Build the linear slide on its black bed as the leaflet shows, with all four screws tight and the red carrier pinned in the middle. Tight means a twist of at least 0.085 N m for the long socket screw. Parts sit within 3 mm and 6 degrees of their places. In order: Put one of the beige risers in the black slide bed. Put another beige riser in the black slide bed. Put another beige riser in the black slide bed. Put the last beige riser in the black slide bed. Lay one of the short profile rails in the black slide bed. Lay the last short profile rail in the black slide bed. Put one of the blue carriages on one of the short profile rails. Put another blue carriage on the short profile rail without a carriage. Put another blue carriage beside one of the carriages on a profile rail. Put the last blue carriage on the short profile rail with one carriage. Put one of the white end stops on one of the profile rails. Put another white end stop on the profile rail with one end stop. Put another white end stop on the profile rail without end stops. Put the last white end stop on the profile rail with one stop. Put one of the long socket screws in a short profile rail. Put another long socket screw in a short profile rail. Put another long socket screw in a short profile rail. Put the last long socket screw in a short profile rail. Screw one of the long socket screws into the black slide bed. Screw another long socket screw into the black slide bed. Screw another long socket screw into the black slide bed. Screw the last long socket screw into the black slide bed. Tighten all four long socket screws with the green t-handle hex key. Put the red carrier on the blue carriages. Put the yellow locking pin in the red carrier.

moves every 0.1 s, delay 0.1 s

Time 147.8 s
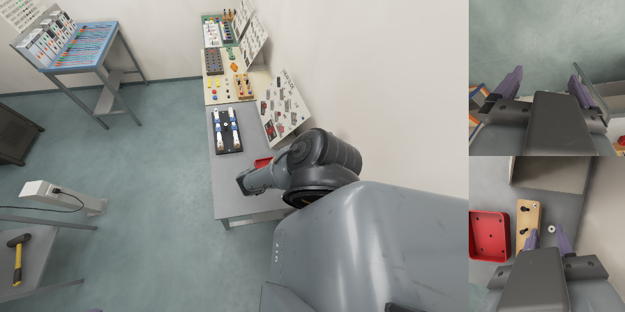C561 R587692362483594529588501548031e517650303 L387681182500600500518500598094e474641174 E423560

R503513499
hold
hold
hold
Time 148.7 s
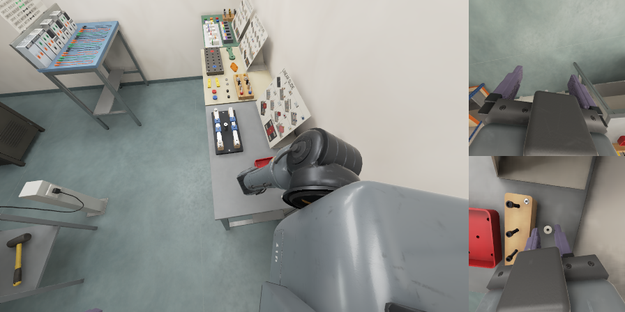C561 R588698361483594530588500548031e517649303 L387681182500600500518500598094e474641174 E423560

R500515500
R500510500
R500506500500500500469
hold
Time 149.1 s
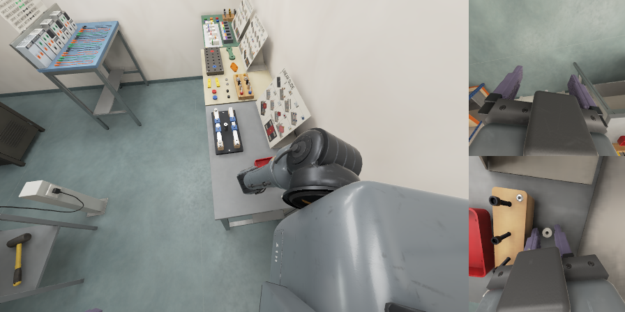C561 R589705361483594530588500548031e517649304 L387681182500600500518500598094e474641174 E423560

R500501500
hold
hold
hold
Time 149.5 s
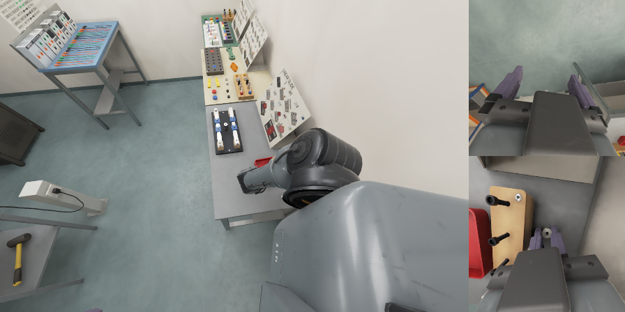C561 R589706361483594530588500548019e517649304 L387681182500600500518500598094e474641174 E423560

hold
R500491500500501500500
R500480500500502500500
R501468500500506500500
R500459501500511500500
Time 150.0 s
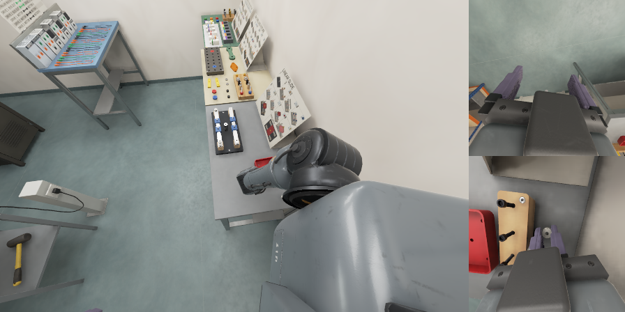C561 R589700361484594530589500546019e517649304 L387681182500600500518500598094e474641174 E423560

R492456505500514500500
R482460510500516500500
R469474517500515500500
R458489523500513500500
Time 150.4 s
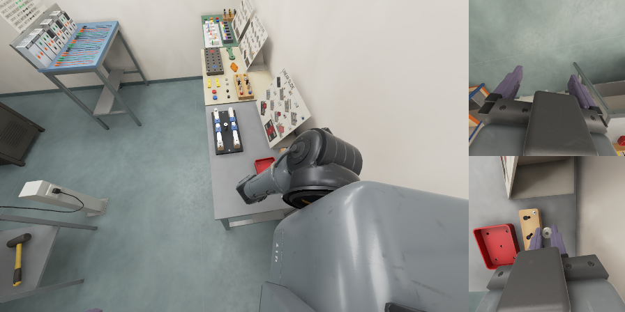C561 R583682365492594533597499525019e517651295 L387681182500600500518500598094e474641174 E423560

R453497526501513500500
R452499526501512501500
R453500528501511501500
R454500530501511501500
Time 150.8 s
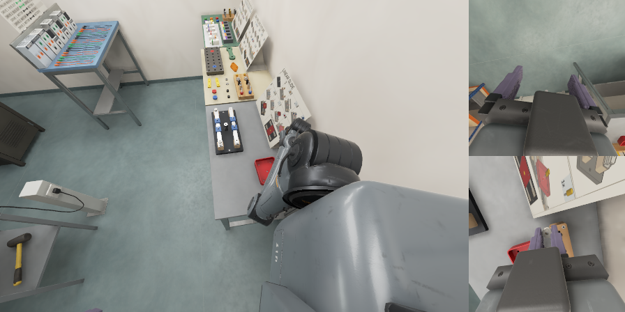C561 R560680376499594533600499504019e533655276 L387681182500600500518500598094e474641174 E423560

R455501532501511501500
R456502534501509501500
R458502537500507501500
R460502539500507501500
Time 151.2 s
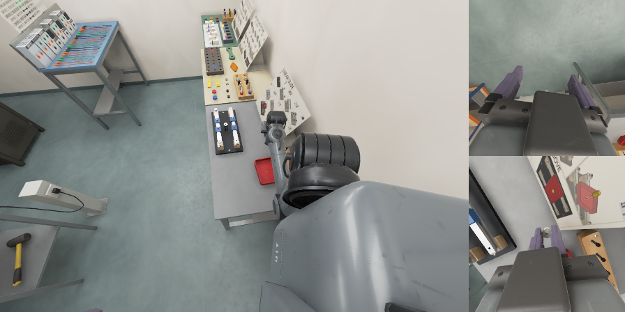C561 R542681388504594534600499491019e551655281 L387681182500600500518500598094e474641174 E423560

R463502541500506500500
R465502542500506500500
R465502543501506501500
R465502543501506500500
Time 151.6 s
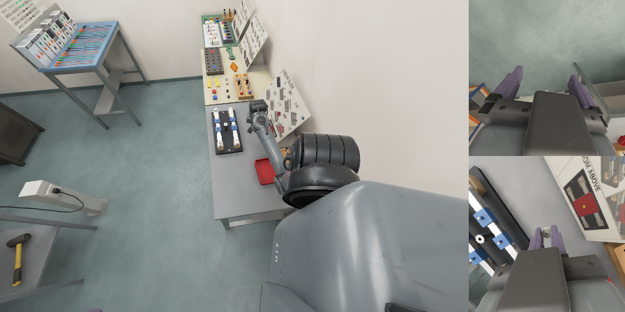C561 R525682405507594533598500480019e555653303 L387681182500600500518500598094e474641174 E423560

R466502543500506500500
R466502544500506500500
R465501543501506500500
R465501542501506500500
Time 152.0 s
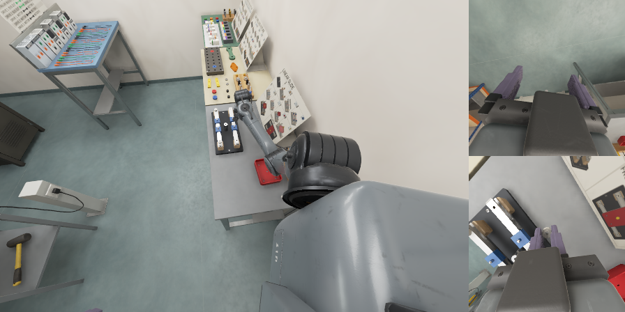C561 R507683426511594532595499470019e542644329 L387681182500600500518500598094e474641174 E423560

R466502542501505501500
R467502541501505501500
R472502535500505500500
R479502527500504500500
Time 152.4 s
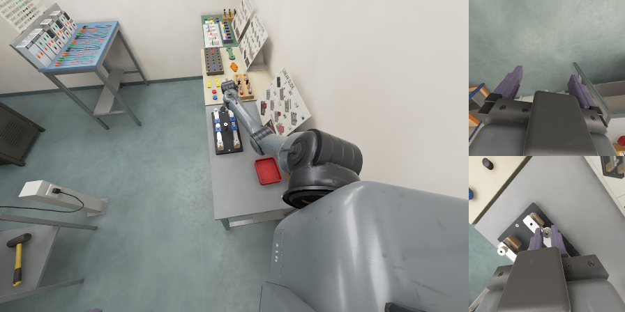C561 R492684442513594531592499462019e525629344 L387681182500600500518500598094e474641174 E423560

R488506516
R495509506
R499507501
hold
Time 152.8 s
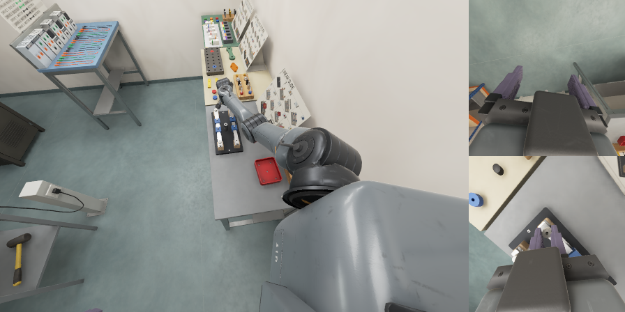C561 R489687446514594531592500460019e520623348 L387681182500600500518500598094e474641174 E423560

hold
hold
R500501500
hold
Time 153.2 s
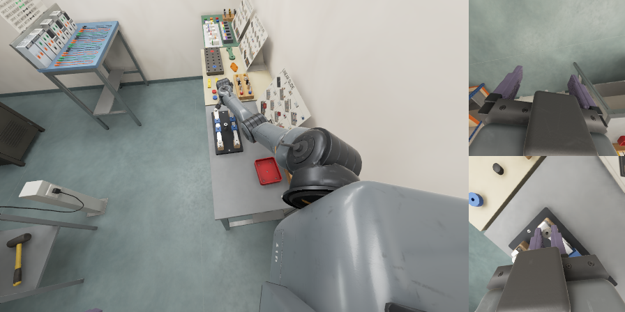C561 R489687446514594531592500461019e519622348 L387681182500600500518500598094e474641174 E423560

hold
R500502500500501500500
R500505500
R500506500
R500505500
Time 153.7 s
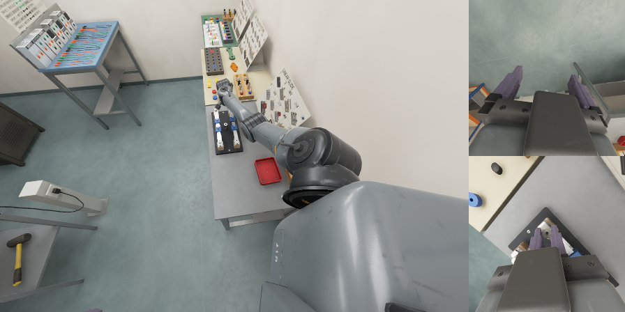C561 R489689446514594531592500460019e519622349 L387681182500600500518500598094e474641174 E423560

hold
R500501500
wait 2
R500501500500500500514
R500501500500500500513
hold
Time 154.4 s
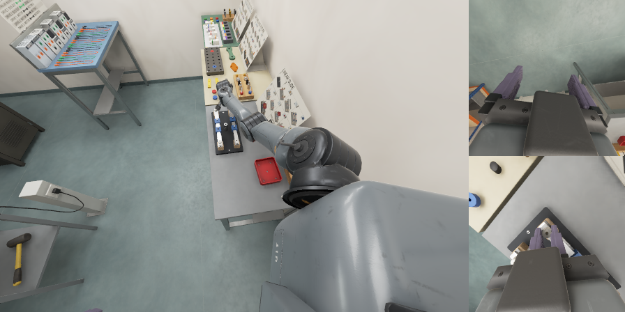C561 R489689446514594531592500460019e518621349 L387681182500600500518500598094e474641174 E423560

hold
hold
hold
hold
hold
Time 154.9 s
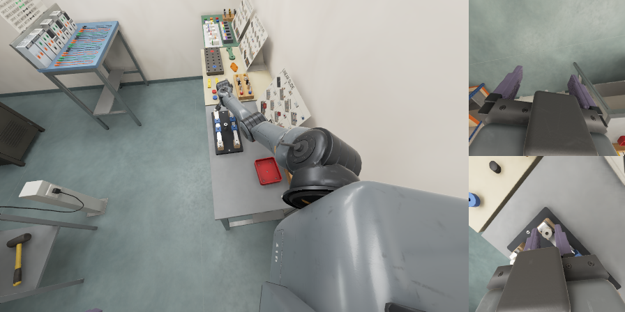C561 R489690446514594531592500460032e518621349 L387681182500600500518500598094e474641174 E423560

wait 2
R500492500
R500484500500500500507
R500482500
R500482500
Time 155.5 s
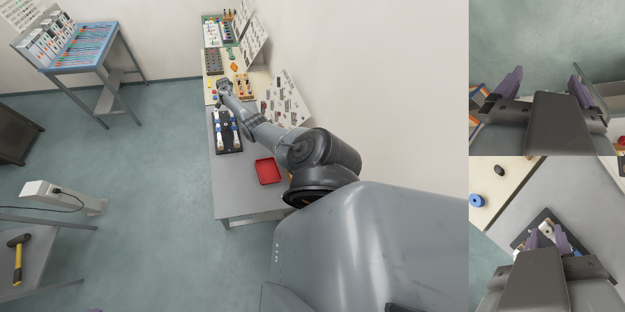C561 R489685446514594531592500460032e519622349 L387681182500600500518500598094e474641174 E423560

R500485500
R500490500
hold
R500499500
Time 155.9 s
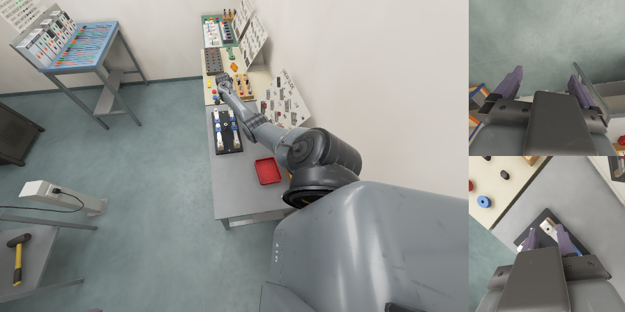C561 R489679446514594531592500460039e521623348 L387681182500600500518500598094e474641174 E423560

hold
hold
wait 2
B501503500
B502511500
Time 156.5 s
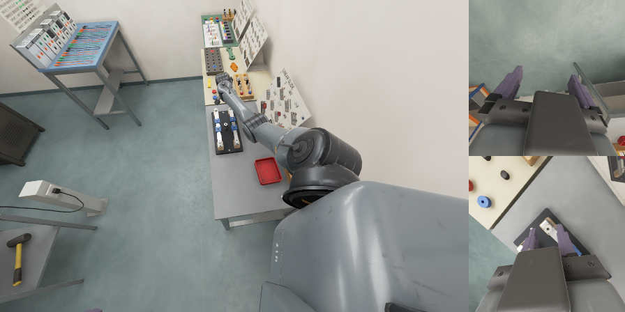C561 R489679446514594531592500460039e520623348 L387681182500600500518500598094e474641174 E423560

B503522500
B504533500
B505543499
B506551499
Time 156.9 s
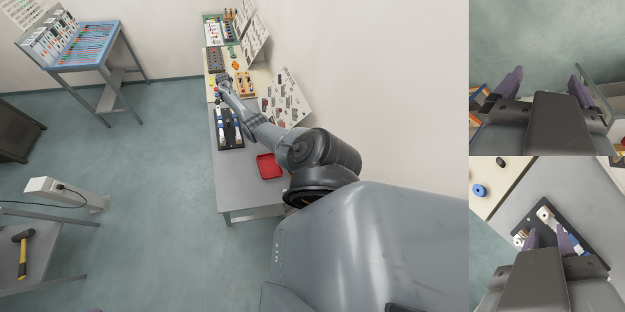C560 R491677447515594531590500457039e519621347 L381679186500600500521500598094e467639175 E423560

B507557500
B507561500
B507563499
B507563499
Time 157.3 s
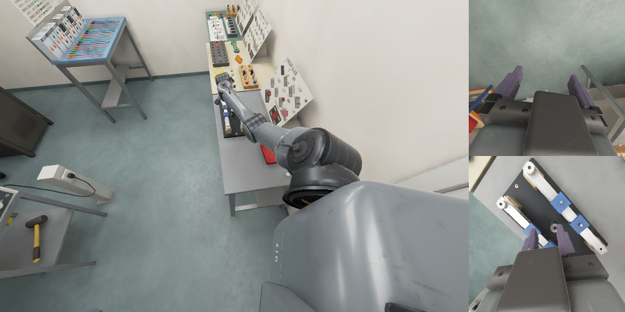C560 R491678450515594531590500457039e520621354 L380680189500600500522500598094e468639182 E423560

B508561500
B507556500
B506549499
B505541499
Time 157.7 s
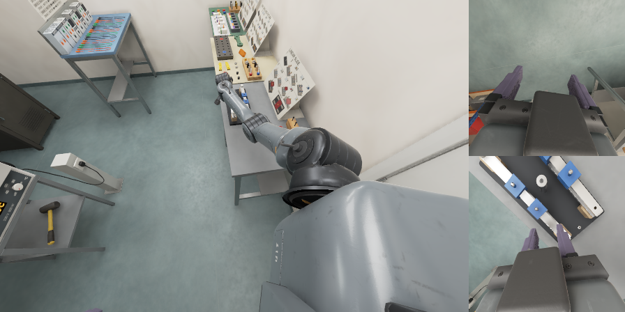C561 R490679445515594531590500457039e519622347 L380680184500600500521500598094e467640174 E423560

B504532500
B503522500
B501510500
hold
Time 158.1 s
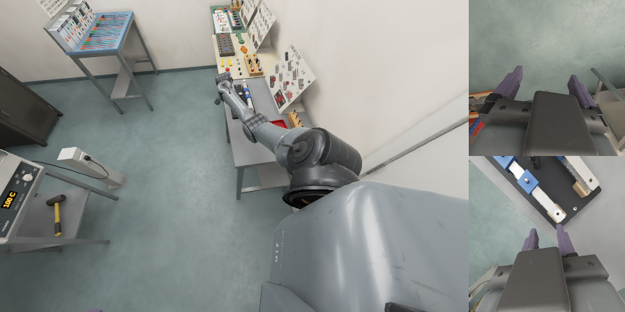C560 R493678449515594530590500457039e522621350 L382679188500600500522500598094e469639178 E423560

hold
hold
hold
hold
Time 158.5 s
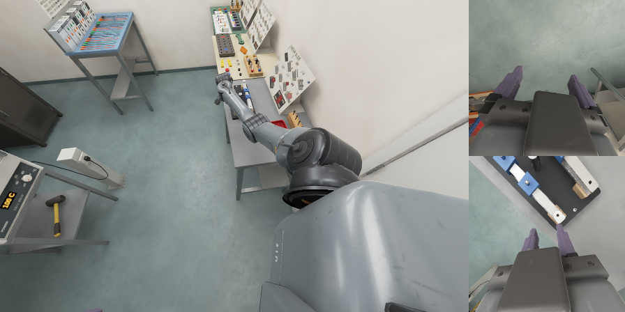C560 R493678450515594531590500457039e522621351 L383680189500600500522500598094e469639178 E423560

hold
R509501494500502500500
R519503485500504500500
R531507476500506500500
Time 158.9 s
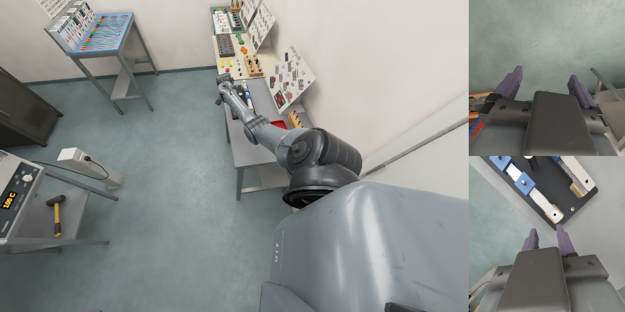C560 R498678447516594530589500454039e525626348 L383680189500600500522500598094e469639178 E423560

R538507471500507500500
R542507469500508500500
R543508468500509500500
R543508468499509499500
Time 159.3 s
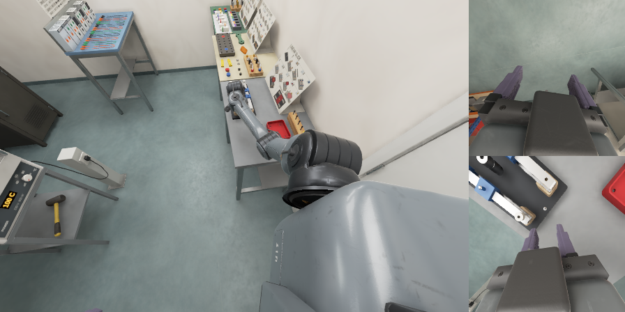C560 R515681433519594529583501444039e541638336 L383680189500600500522500598094e469639178 E423560

R543508468499508499500
R542507468500508500500
R543508467500509500500
R543508467499509500500
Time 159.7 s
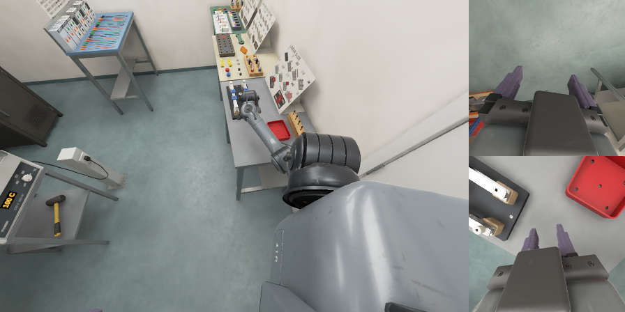C560 R534684419522594526575501434039e556644324 L383680189500600500522500598094e469639178 E423560

R542507468500508499500
R542507468500508499500
R542508468499509500500
R542508468499509500500
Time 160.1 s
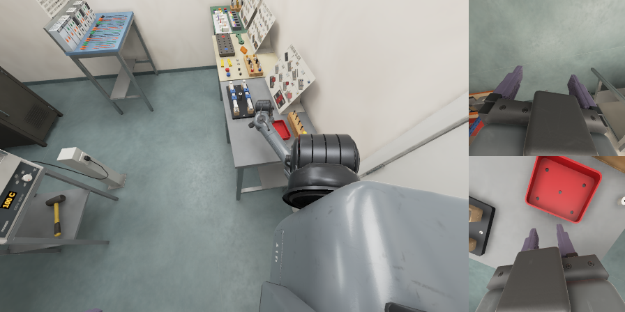C560 R553688404525594523566500425039e567647310 L383680189500600500522500598094e469639178 E423560

R542507468500508500500
R543507468500508499500
R542507468500509499500
R541507469500509500500
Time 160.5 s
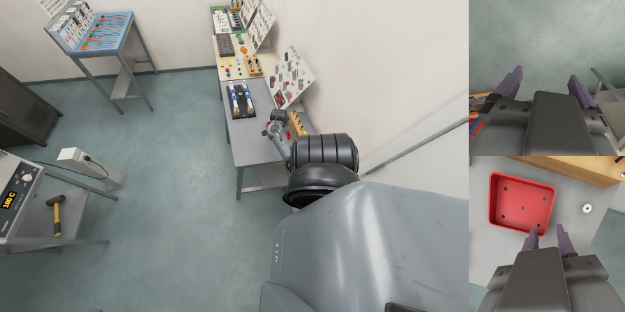C560 R570690392528594520557500418039e572648298 L383680189500600500522500598094e469639178 E423560

R539507470500508500500
R533506474500506500500
R526505480500505499500
R516507488
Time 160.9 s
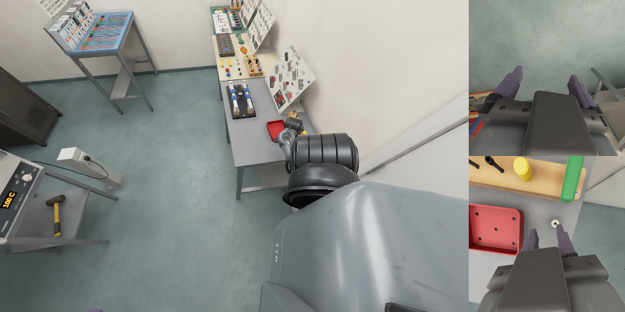C560 R586693380529594517548501412039e571649285 L383680189500600500522500598094e469639178 E423560

R508508495500502500500
R502506498
hold
hold
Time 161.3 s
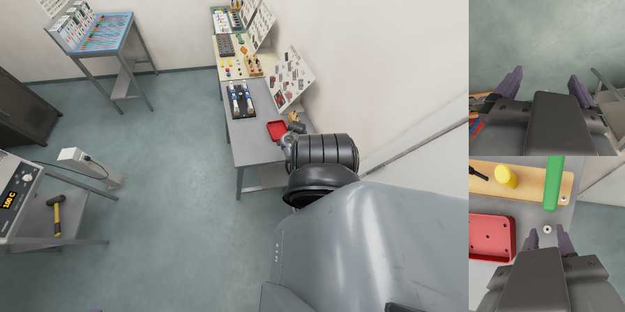C560 R589696377530594516545501411039e569650282 L383680189500600500522500598094e469639178 E423560

hold
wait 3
R500499501
R501499501
hold
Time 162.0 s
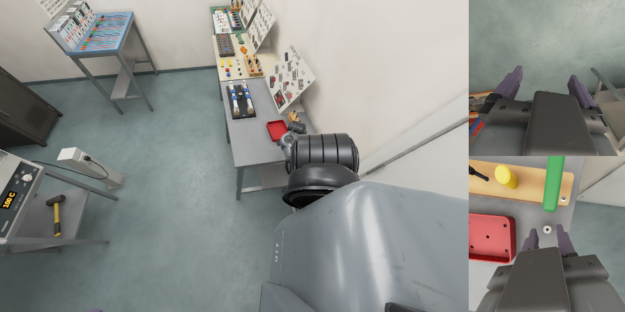C560 R589695377530594516545501411039e569650282 L383680189500600500522500598094e469639178 E423560

hold
hold
R500509500
R500518501499500499500
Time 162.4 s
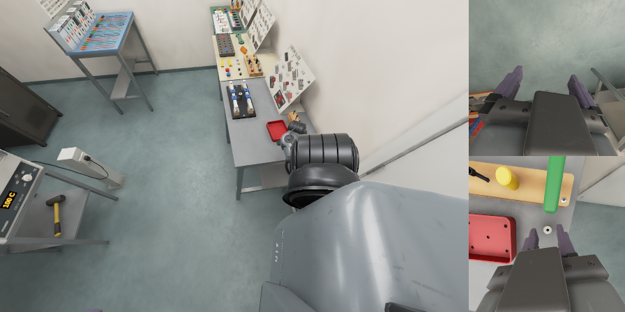C560 R589696377530594516545501411039e569650282 L383680189500600500522500598094e469639178 E423560

R500519501
R500515501
R500510500
R500506499500500500461
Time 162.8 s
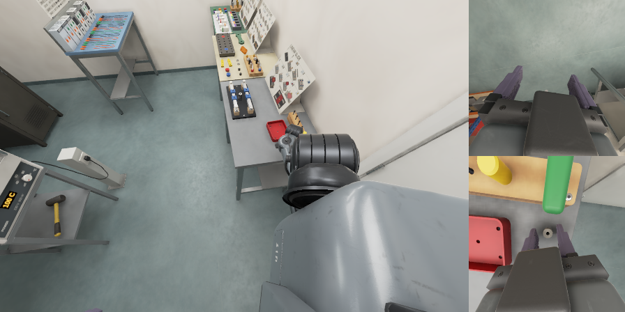C560 R589703378531594515545499411039e565651283 L383680189500600500522500598094e469639178 E423560

hold
R501501500
hold
hold
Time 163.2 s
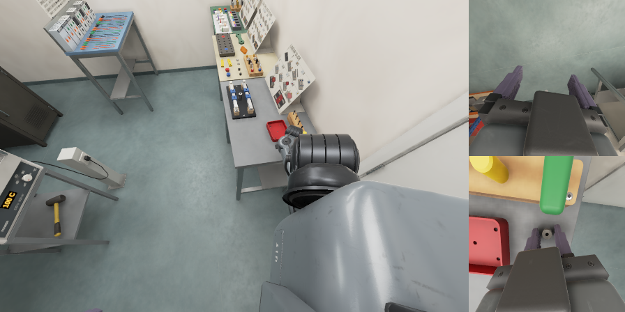C560 R590705378531594515545499411024e563651283 L383680189500600500522500598094e469639178 E423560

hold
hold
hold
R499495500
R498490502500499500500
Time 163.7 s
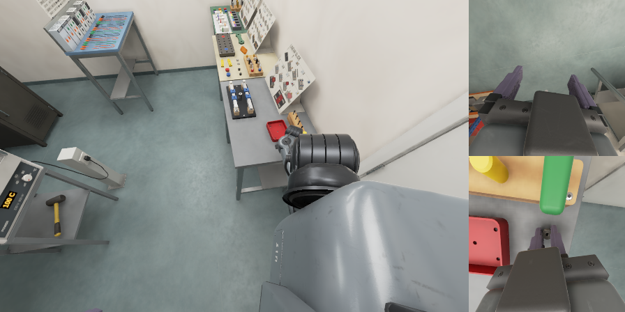C560 R589704378531594515545499411018e563651283 L383680189500600500522500598094e469639178 E423560

R492483512500495500500
R484477523500490501500
R477474532500486500500
R473473536500484500500
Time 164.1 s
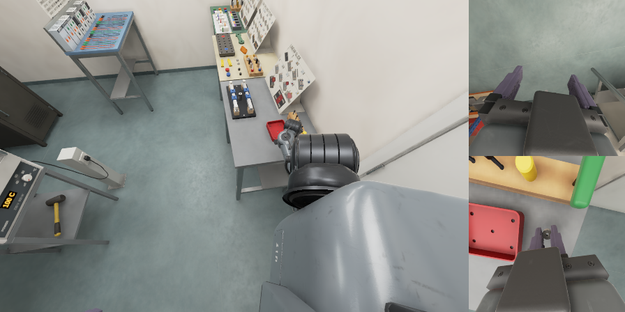C560 R583694387529594519557499418018e568650289 L383680189500600500522500598094e469639178 E423560

R472475538500483500500
R471479539500483501500
R470484539500483501500
R470488539501482500500
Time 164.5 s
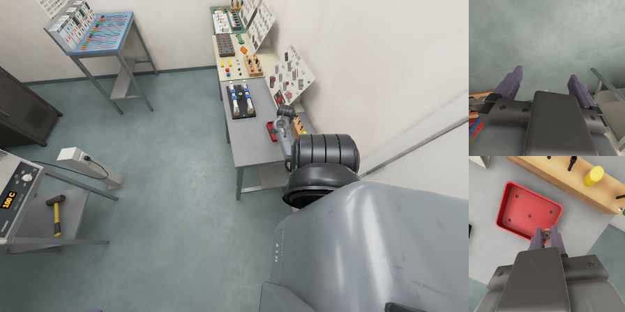C560 R570685404522594526577499436018e564650303 L383680189500600500522500598094e469639178 E423560

R470492539501482500500
R470496539500482500500
R470498540500482500500
R470499539501483500500
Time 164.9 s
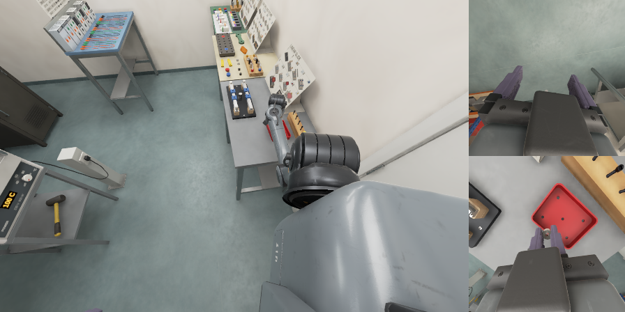C560 R557683421514594531591499459018e553648317 L383680189500600500522500598094e469639178 E423560

R470499539501483501500
R469500539500482501500
R469500539500482500500
R469499539501482500500
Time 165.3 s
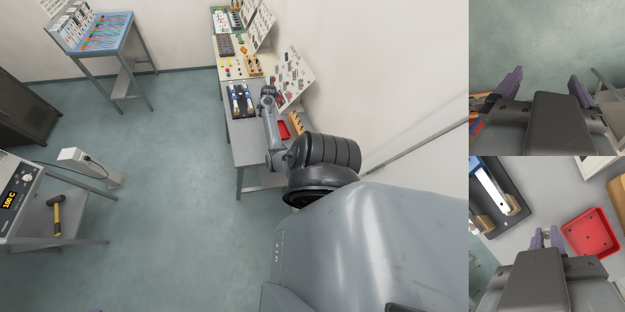C560 R543683439505594533599499485018e543642331 L383680189500600500522500598094e469639178 E423560

R470500538501483500500
R472500536501484500500
R477501530500486500500
R482503522500489501500
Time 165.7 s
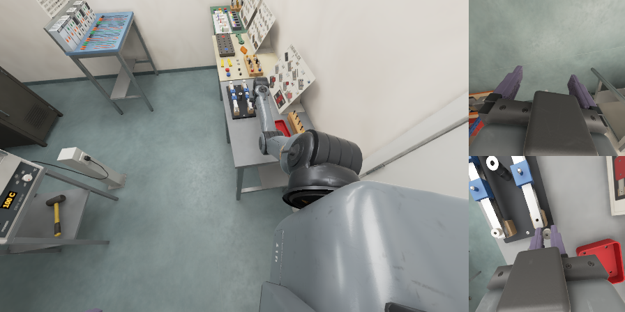C560 R531683454497594534600499510018e537631345 L383680189500600500522500598094e469639178 E423560

R489506512500493501500
R496509504
R499507501501500500500
hold
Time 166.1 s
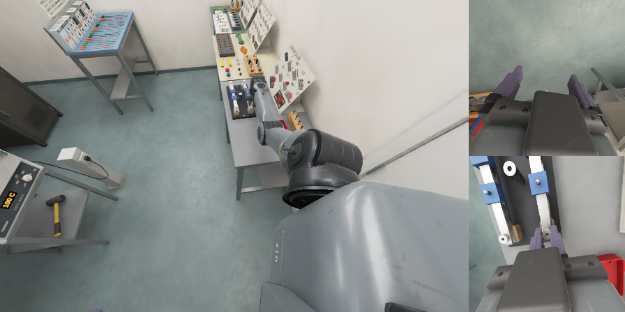C560 R528685458494594534599500516018e536627349 L383680189500600500522500598094e469639178 E423560

hold
hold
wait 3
R500502501
R500505501
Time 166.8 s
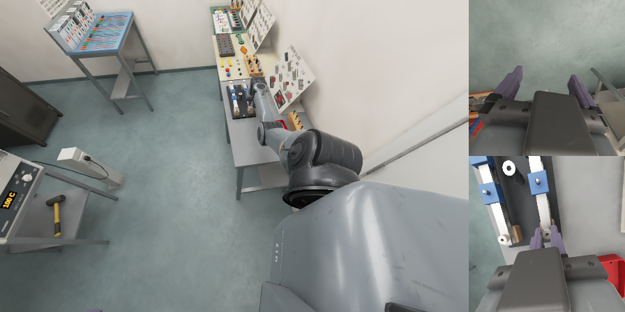C560 R528686458495594534599500516018e536627349 L383680189500600500522500598094e469639178 E423560

R500505501
R500505500
hold
hold
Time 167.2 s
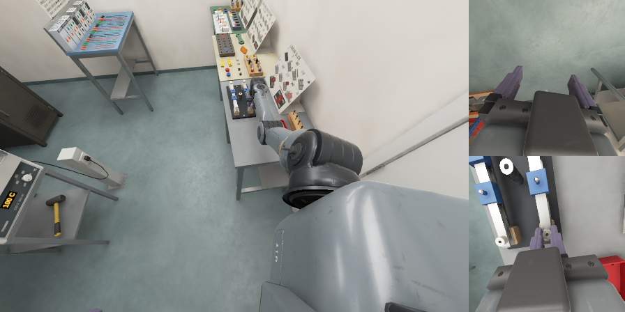C560 R528688458495594534599500516018e536626349 L383680189500600500522500598094e469639178 E423560

hold
R500500500499500499514
hold
R500499500500500500500
hold
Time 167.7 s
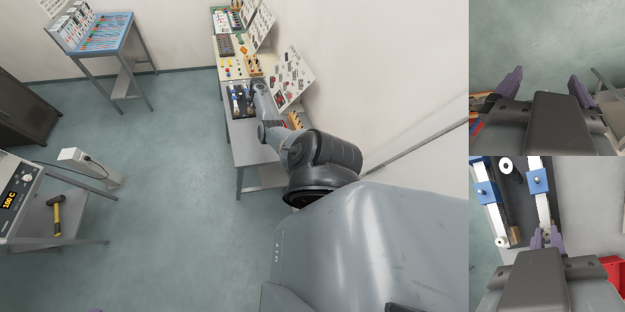C560 R528688458495594534599499516018e536626350 L383680189500600500522500598094e469639178 E423560

hold
hold
hold
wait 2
R500495500
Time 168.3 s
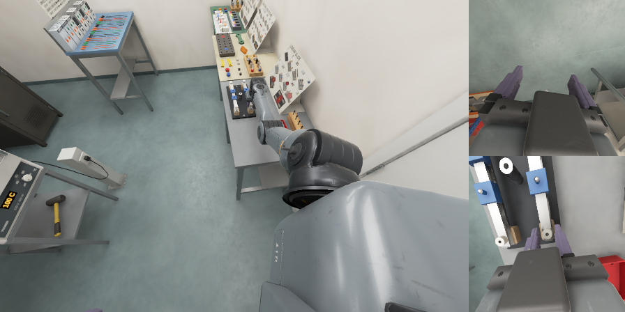C560 R528688458495594534599499516032e536626350 L383680189500600500522500598094e469639178 E423560

R503489499500500500495
R516486494
R532486488
R543487484500500500505
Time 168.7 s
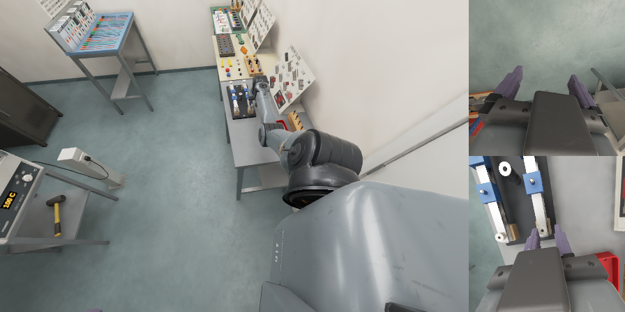C560 R533683456495594534599499516029e538628348 L383680189500600500522500598094e469639178 E423560

R548488482
R550491482
R550495482
R551498481
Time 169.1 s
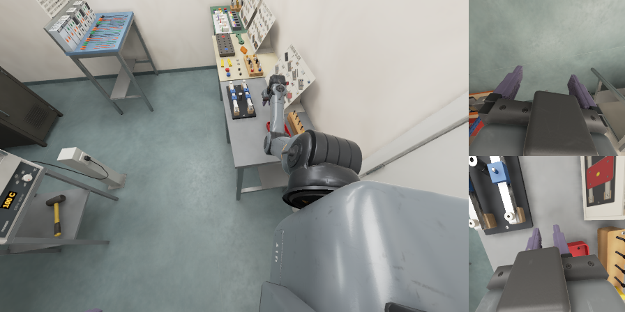C560 R557678447495594534599500516027e545636340 L383680189500600500522500598094e469639178 E423560

R551499481
R550500481
R550500481
R549501482
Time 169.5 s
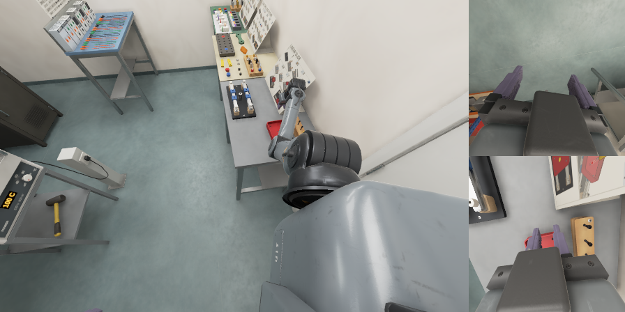C560 R577678440495594534599500516027e549638337 L383680189500600500522500598094e469639178 E423560

R547500483
R541500485
R532500488
R520504492
